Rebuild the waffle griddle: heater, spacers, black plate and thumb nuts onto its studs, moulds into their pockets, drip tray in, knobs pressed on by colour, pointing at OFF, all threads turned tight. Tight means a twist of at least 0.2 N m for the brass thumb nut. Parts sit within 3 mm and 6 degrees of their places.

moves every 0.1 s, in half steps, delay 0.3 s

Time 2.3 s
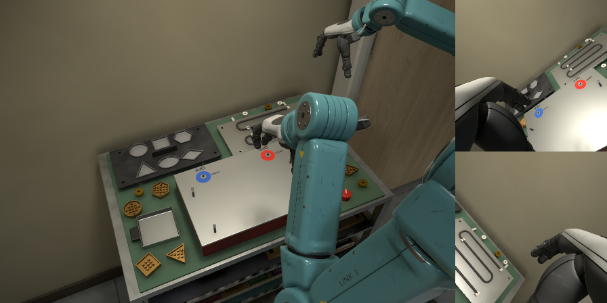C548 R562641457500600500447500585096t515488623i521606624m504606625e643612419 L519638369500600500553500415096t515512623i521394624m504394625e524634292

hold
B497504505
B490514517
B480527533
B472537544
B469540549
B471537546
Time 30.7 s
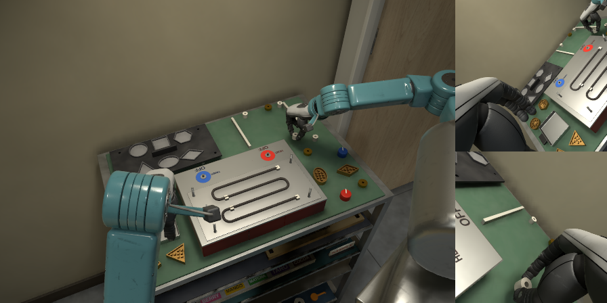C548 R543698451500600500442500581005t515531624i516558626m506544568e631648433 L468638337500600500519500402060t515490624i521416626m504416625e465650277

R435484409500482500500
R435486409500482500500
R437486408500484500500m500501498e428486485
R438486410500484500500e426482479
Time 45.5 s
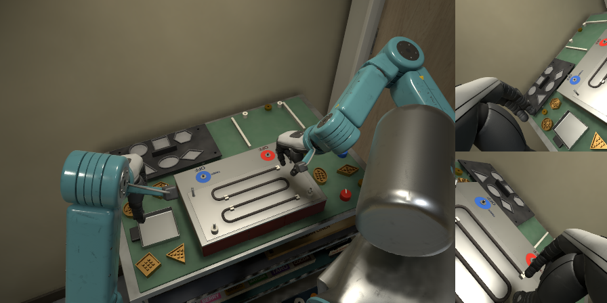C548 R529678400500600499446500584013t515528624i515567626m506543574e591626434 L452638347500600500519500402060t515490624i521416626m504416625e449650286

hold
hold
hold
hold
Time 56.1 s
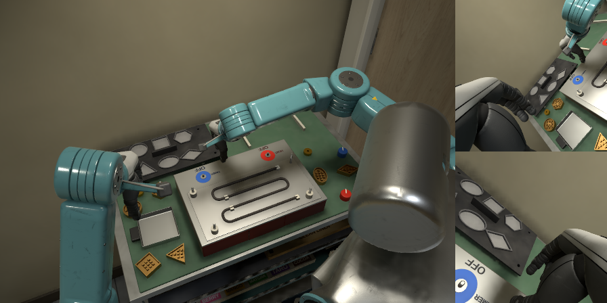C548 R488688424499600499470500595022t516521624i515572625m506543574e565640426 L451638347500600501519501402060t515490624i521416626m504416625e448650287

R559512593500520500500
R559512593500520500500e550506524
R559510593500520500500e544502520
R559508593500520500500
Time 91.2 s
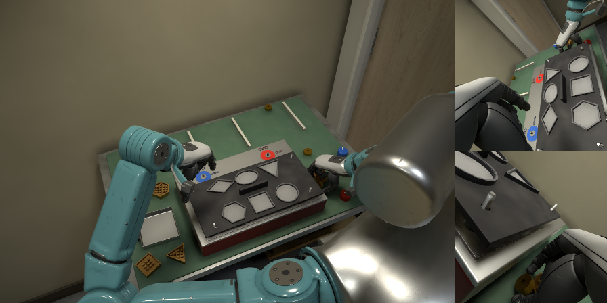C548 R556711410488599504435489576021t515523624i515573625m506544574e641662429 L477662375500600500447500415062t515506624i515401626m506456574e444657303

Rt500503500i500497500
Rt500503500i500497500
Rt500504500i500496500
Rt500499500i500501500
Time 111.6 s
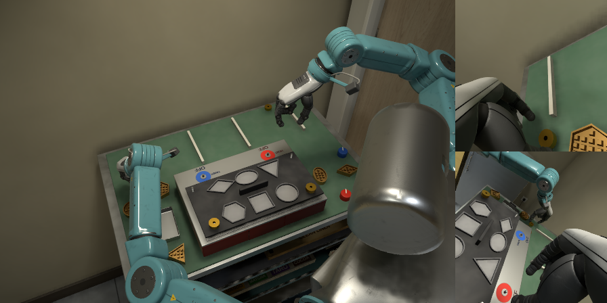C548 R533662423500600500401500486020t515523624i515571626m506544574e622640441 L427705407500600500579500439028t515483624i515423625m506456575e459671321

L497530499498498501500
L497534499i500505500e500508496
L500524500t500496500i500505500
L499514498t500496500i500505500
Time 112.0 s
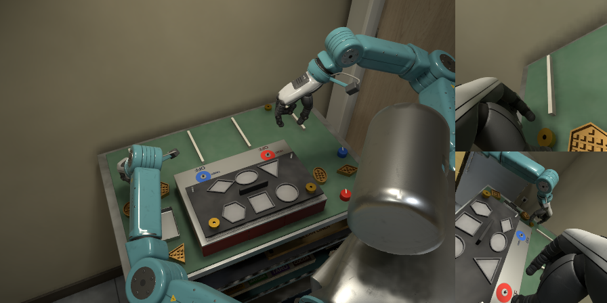C548 R533662423500600500401500486020t515523624i515571626m506544574e622640441 L427707406500600500579500439025t515481625i515425625m506456575e459672321

L500508500t500496500i500505500
L500504500t500496500i500505500
Lt500495500i500505500
Lt500495500i500505500
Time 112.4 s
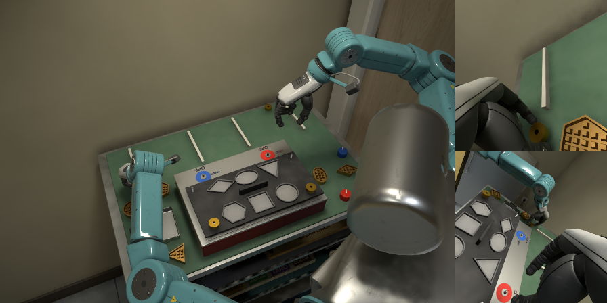C548 R533662423500600500401500486020t515523624i515571626m506544574e622640441 L427712406500600499580500440017t516476625i516431625m506456575e460673320

Lt499495500i499501500
Lt500496499i501505499m500500499
Lt500491497i501510497m500500497
Lt501488496i502515495
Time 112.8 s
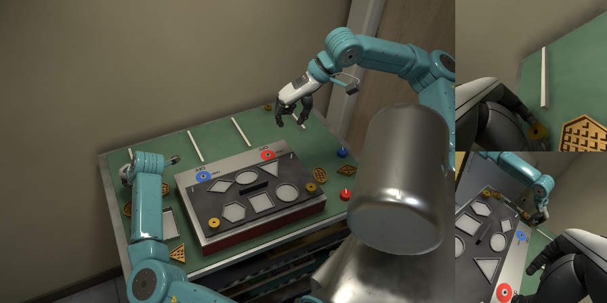C548 R533662423500600500401500486020t515523624i515571626m506544574e622640441 L427712406500600499580500440012t516472625i515435626m506456575e460674320

Lm500500497
L500496500t501486496i502514496m500500497
L500482500m500500497
L502464499501502502500m500500497
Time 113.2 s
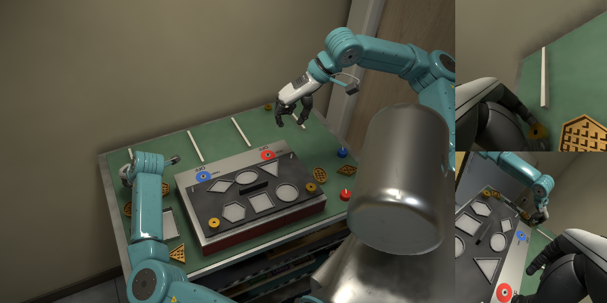C548 R533662423500600500401500486020t515523624i515571626m506544574e622640441 L427712406500600499580500440010t515472624i515437625m506456572e460674320

L507452497501514502500
L517448494500524500500m500500497
L534448487499530498500
L551448483500530500500
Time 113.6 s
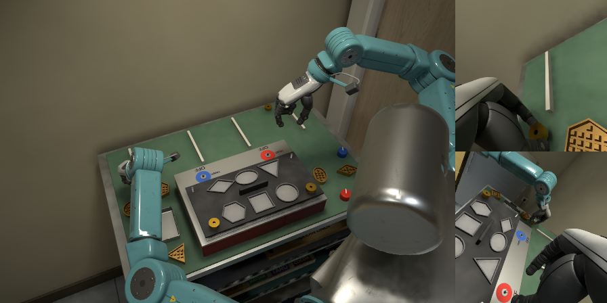C548 R533662423500600500401500486020t515523624i515571626m506544574e622640441 L427707406499600500579500439010t515471624i515437625m507456569e459672320

L563452480500532500500m500500497
L567456479499532498500
L568458476499534498500
L570456475500534500500m500499498
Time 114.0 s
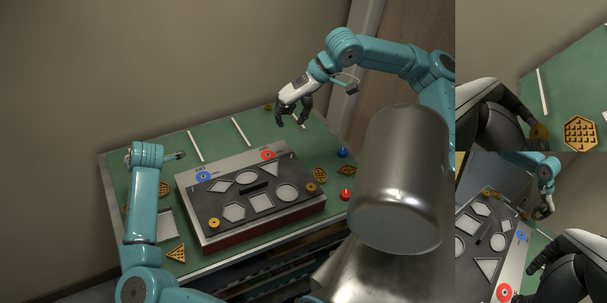C548 R533662423500600500401500486020t515523624i515571626m506544574e622640441 L435696403499600500564501423010t515471624i515437625m507456566e456670316

L572456475500534500500e491484482
L569458478499534498500
L559464480499530498500
L549472483499524498500
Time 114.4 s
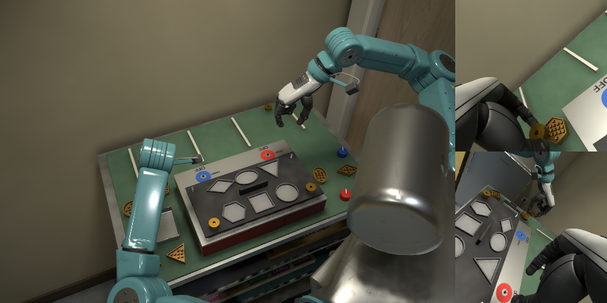C548 R533662423500600500401500486020t515523624i515571626m506544574e622640441 L450687398499600500543501410010t515471624i515437625m507455563e454669311

L544476485499520498500
L542482486499520498500
L534496489500524500500
L527510492500526500500
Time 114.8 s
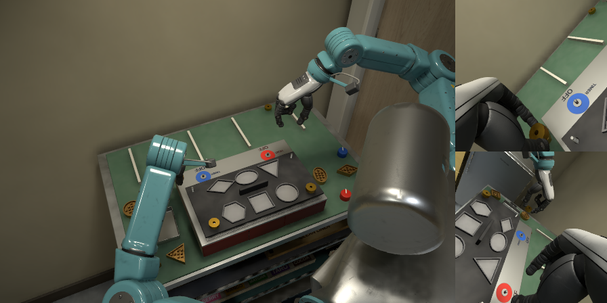C548 R533662423500600500401500486020t515523624i515571626m506544574e622640441 L462680394499600500524501403011t515471624i515437625m507455563e453666308

L516522496500520500500
L506524498499510498500
L500518500499504498500
hold
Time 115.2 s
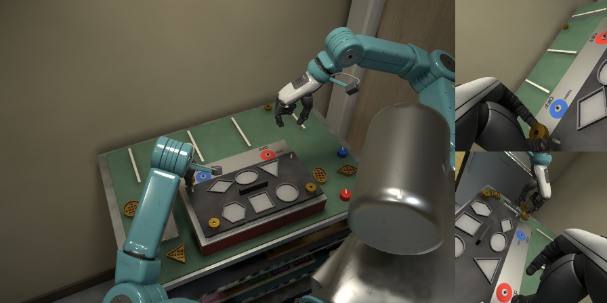C548 R533662423500600500401500486020t515523624i515571626m506544574e622640441 L468680392499600501507501400011t515471624i515437625m507455563e452667308

hold
hold
L500510500
L498520501498500501500
L498524501
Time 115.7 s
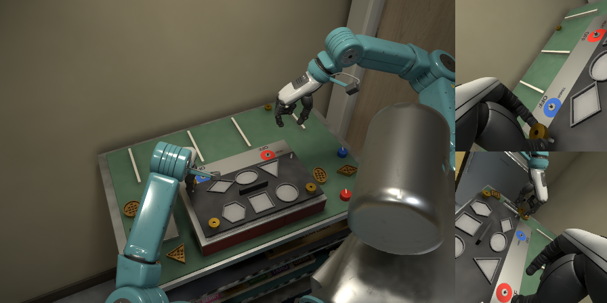C548 R533662423500600500401500486020t515523624i515571626m506544574e622640441 L469683392500600501504501400011t515471624i515437625m507455563e453669307

L500518500
L500510500
L500504500
hold
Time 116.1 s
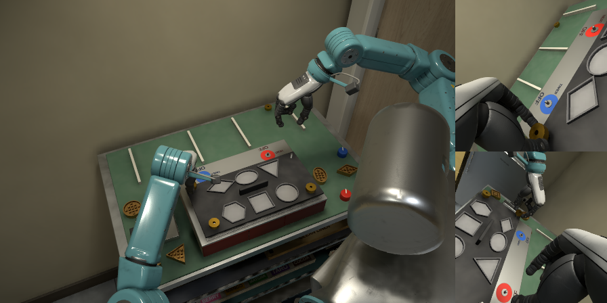C548 R533662423500600500401500486020t515523624i515571626m506544574e622640441 L469687392500600500504500400011t515471624i515437625m507455563e453670306

hold
R500490504500508500500t500497500i500502500 L500502500t501490497i502510497
R499482513500514500500t500495500i500505500 L500504500t500497499i500503499
R498488529500518500500 Lt500501500i500499500
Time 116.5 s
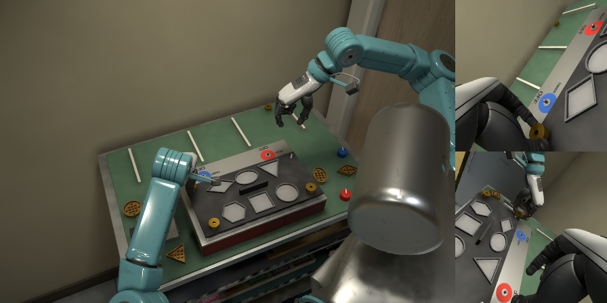C548 R533662423500600500401500486020t515523624i515571626m506544574e622640441 L469688392500600500504500400011t515471624i515437625m507455563e453671306

R497502544500520500500 L500498500t500501500i500499500
R495516553500520500500 L500480500t500502500i500498500
R494526558500518500500 L499460498500504500500t500502500i500498500
R494536569500522500500 L501444487500516500500t500505500i500495500m500501502
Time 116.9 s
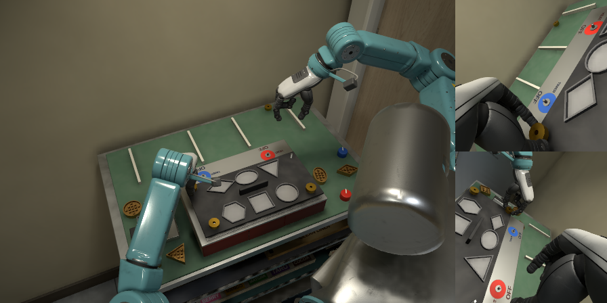C548 R533659427500600500400500496026t515518624i515576626m506544574e622639440 L469688392500600500504500400013t515473624i515435625m507455563e453672306

R495544581500526500500 L502438471500528500500t500503500m500501505
R492548591500530500500 L503436452500534500500m500501506
R493552595500530500500 L503436435500534500500m500500506
R491552595500530500500e494512502 L505440430500532500500m499500506
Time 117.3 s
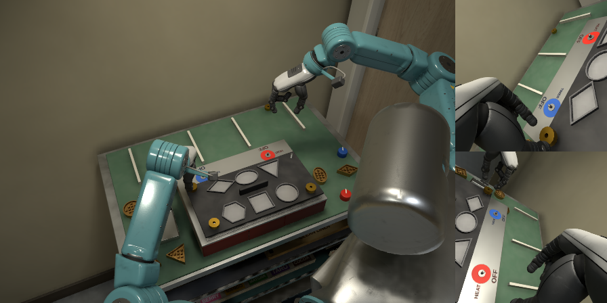C548 R531666440500600500401500512027t515518624i515576626m506544574e623642441 L469679390500600500497500400017t515476624i515432626m507455564e452668307

R491552595502532499500 L507446433499532498500m499500505
R491550595502532499500 L504456443499526498500m500500502
R491550595500532500500 L503466452499522498500m500500502
R491552595501532502500 L503480458498522501500
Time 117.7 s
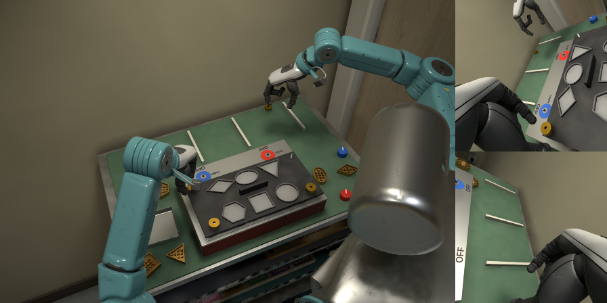C548 R530675458500600499405501530027t515518624i515576626m506544574e622645441 L469668379499600501476500403019t515477624i515429626m507456570e450663301

R491552593503530501500 L502492465498526501500
R490548587502528499500 L501506476499522498500m500500501
R492548580502526499500 L500514489499516498500e499506487
R495554564503526501500 L500510496500510500500
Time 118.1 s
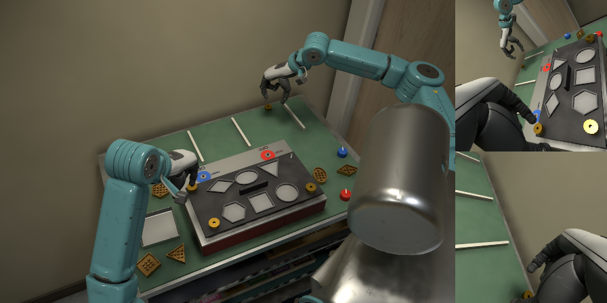C548 R528686478500600499414501552027t515518624i515576626m506544574e616649442 L470660368500600501459501409019t515477624i515429626m506456573e449660296

R495556549503524501500
R495552527500518500500
R497540508
R499522498
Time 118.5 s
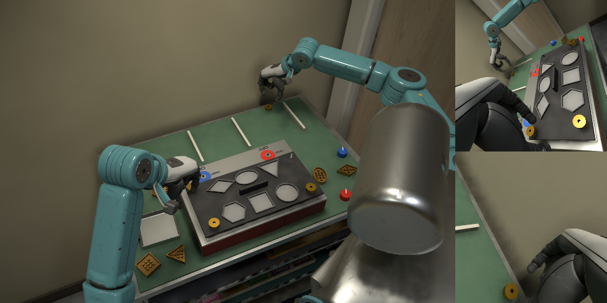C548 R527698496500600499428501569027t515518624i515576626m506544574e607653442 L471662365500600501447501415019t515477624i515429626m506457574e448661294

R500506500503502501500
hold
R499500498500500500500
R499502498t500503500i500496500
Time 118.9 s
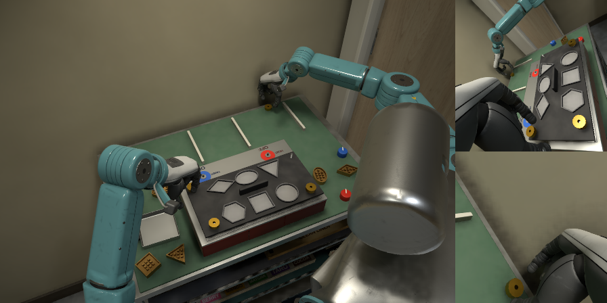C548 R527705498500600499432501573027t515518624i515576626m506544574e604656442 L471662365500600501447501415019t515477624i515429626m506457574e448661294

R498514501t500505500i500494500
R498528501t500505500i500494500e499506498
R498530501t500504500i500494500e501506497
R500524500t500504500i500494499
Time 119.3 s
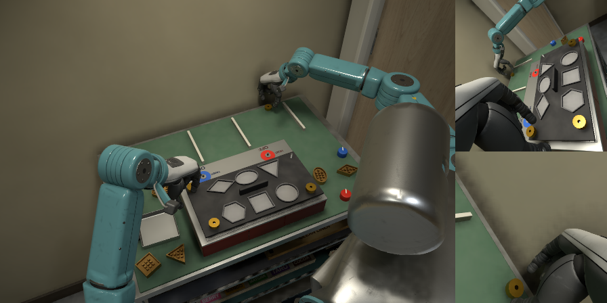C548 R527706498500600499432501574025t515519624i515575626m506544574e604656442 L471662365500600501447501415019t515477624i515429626m506457574e448661294

R500516500i500494499 L500500500
R500510500t500504500i500494500
R500504500t500504500i500501500
Rt500504500
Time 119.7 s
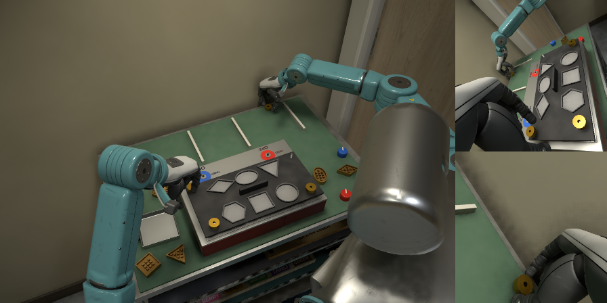C548 R526711498500600499432501574017t515524624i515567625m506544574e604658442 L471662365500600501447501415019t515477624i515429626m506457574e448661294

Rt500501499i500497499
Rt501506498i501491498m500500498
Rt501510497i502486497m500500497
Ri502489498m500500497
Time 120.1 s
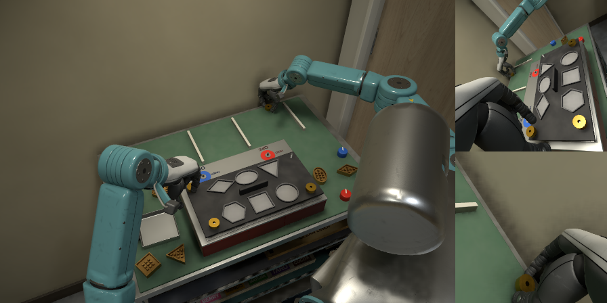C548 R526712498500600499432501574013t515528624i515567625m506544574e604658442 L471662365500600501447501415019t515477624i515429626m506457574e448661294

R500496500m500500497
R500480500i501490497m500500497
R501460497t501512498i501489497m500500497
R502446482500504500500t501512497m500500497
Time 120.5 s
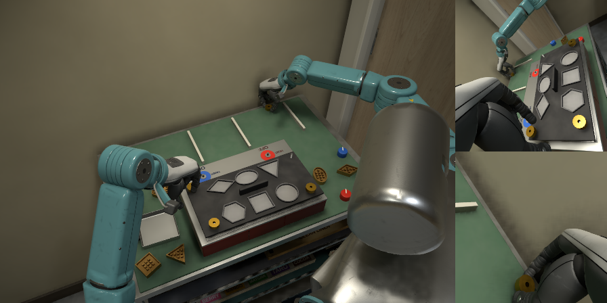C548 R526712498500600499432501574011t515528624i516563625m506544571e604659442 L471662365500600501447501415019t515477624i515429626m506457574e448661294

R504442464500508500500t501513497i501489497m500500497
R507452446500510500500i501488496m500500497
R508464433500508500500m500500497
R510468419500508500500e540478500
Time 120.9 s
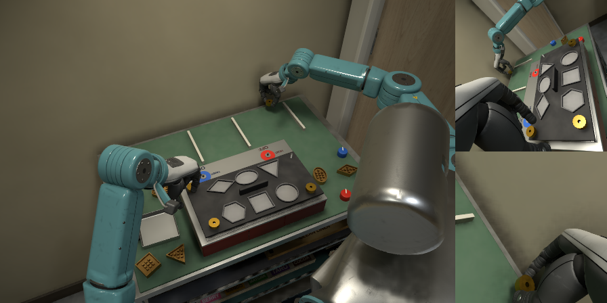C548 R527704496500600499434501575011t515528624i516564626m507544568e605656442 L471662365500600501447501415019t515477624i515429626m506457574e448661294

R512468408500510500500m500501497
R513466399500512500500
R512466397500512500500
R512466397497512499500
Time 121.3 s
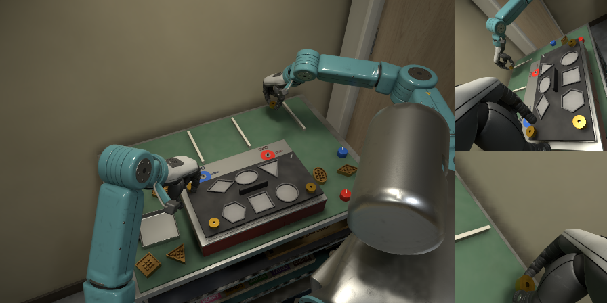C548 R529696481500600500439500579010t515528624i515563625m507544565e613651442 L471662365500600501447501415019t515477624i515429626m506457574e448661294

R512464397497510499500
R512464397497510499500e493472498
R512466397499512498500
R513468399499512498500
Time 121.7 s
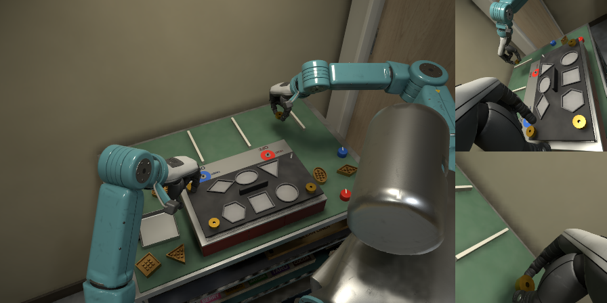C548 R531688459499600501446499584011t515528624i515563625m507545563e618648442 L471662365500600501447501415019t515477624i515429626m506457574e448661294

R510470404497510499500
R509474417497508499500
R508480431497506499500
R505492440499508498500e467478498
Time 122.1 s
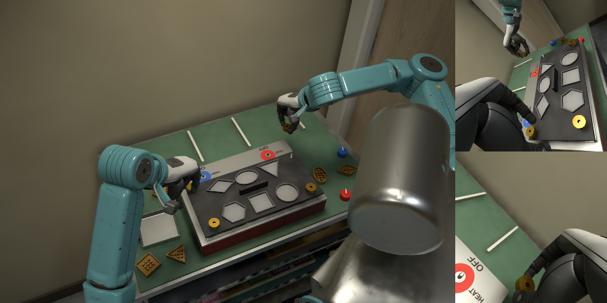C548 R534681438499600501453499588011t515528624i515563625m507545563e615643442 L471662365500600501447501415019t515477624i515429626m506457574e448661294

R506506448499508498500e468478495
R502522467499506498500e479480495
R501530485497504499500e489496498
R500522496e498502501
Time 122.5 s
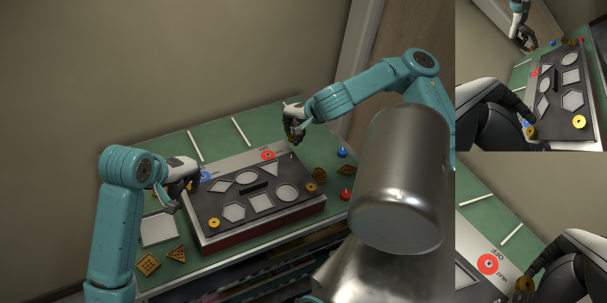C548 R536678424500600501458499591011t515528624i515563625m507545563e608639441 L471662365500600501447501415019t515477624i515429626m506457574e448661294

R499510498500500500500e496504500
R500500500
hold
hold
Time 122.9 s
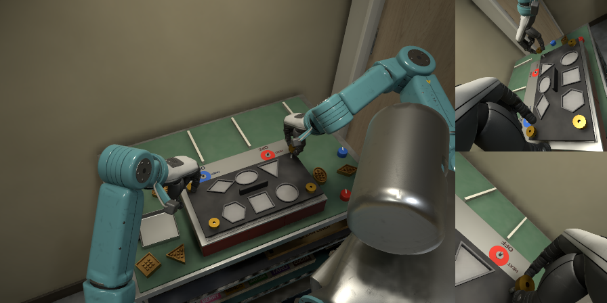C548 R536683421500600500461500592011t515528624i515563625m507545563e605637441 L471662365500600501447501415019t515477624i515429626m506457574e448661294

hold
R498510501
R496520500498500501500
R496524500
R498520501
R500512500
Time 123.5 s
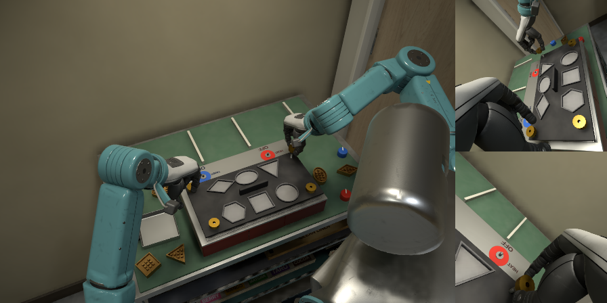C548 R536684421500600500461500592011t515528624i515563625m507545563e605637441 L471662365500600501447501415019t515477624i515429626m506457574e448661294

hold
hold
hold
R500502500t500506499i501494499
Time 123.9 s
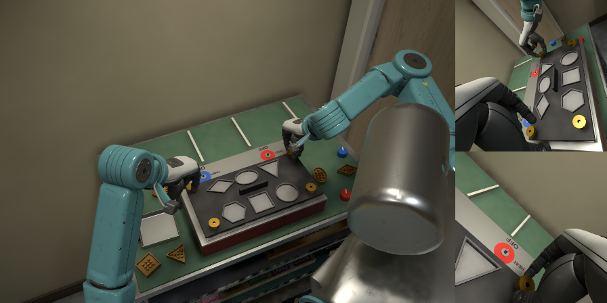C548 R536688421500600500461500592011t515528624i515563625m507545563e605640441 L471662365500600501447501415019t515477624i515429626m506457574e448661294

R500504500t500501500i500499500
Rt500499500i500501500
R500498500t500499500i500502500
R500480500t500498500i500502500
R500460500t500497500i500503500
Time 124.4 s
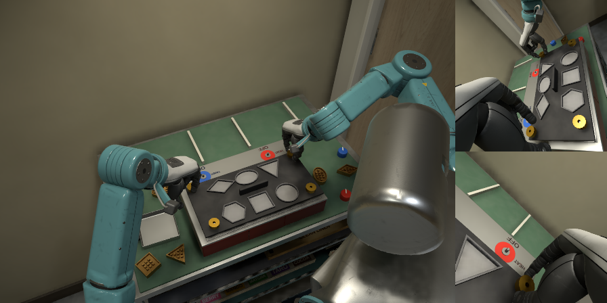C548 R536688421500600500461500592013t515527624i515564626m507545563e605640441 L471662365500600501447501415019t515477624i515429626m506457574e448661294

R500450500t500496500i500503500e502468493
R500456500502500499500t500498500i500504500m500499505e503462492
R500472500t500499500m500499506e500476494
Rm500500506e499490496
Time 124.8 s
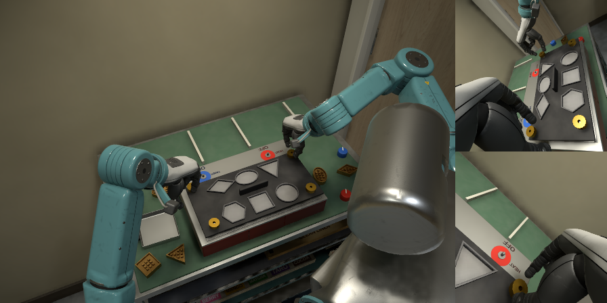C548 R536683421500600500461500592016t515525624i515567626m507545563e605638441 L471662365500600501447501415019t515477624i515429626m506457574e448661294

Rm500500506
Rm500500505
Rm500499504 B500501499
Rm500500502 B497505491
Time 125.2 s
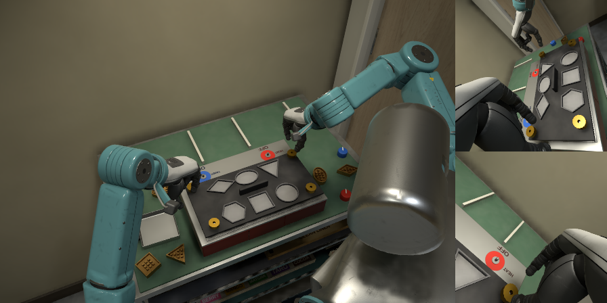C548 R536678421500600500461500592019t515523624i515570626m507544568e605633440 L471662365500600501447501415019t515477624i515429626m506457574e448661294

Rm500500502 B491513475
B485523459
B481531446
B478536437
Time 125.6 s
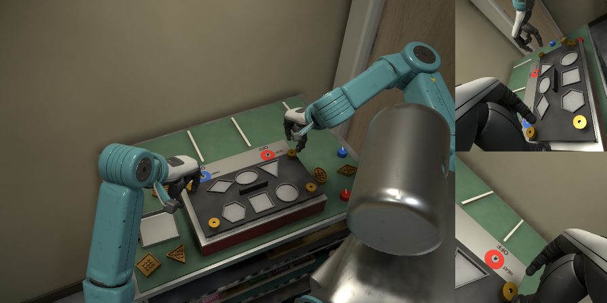C548 R537678420500600500462500593019t515523624i515571626m507544573e606633439 L471662366500600500445500416019t515477624i515429626m506457574e448661294

B477537433
B479536436
B481531444
B485525456
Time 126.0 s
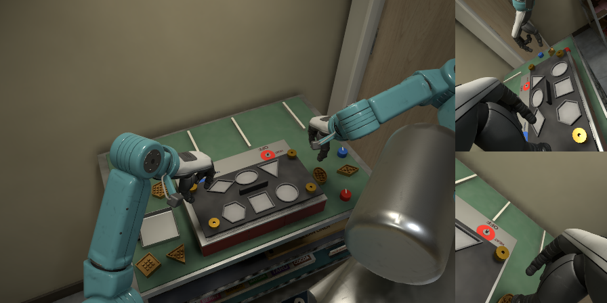C548 R553678411500600500479500598019t515523624i515571626m507544574e622633420 L478662369500600500432501427019t515477624i515429626m506457574e444661302

B490516471
B496506488
hold
hold
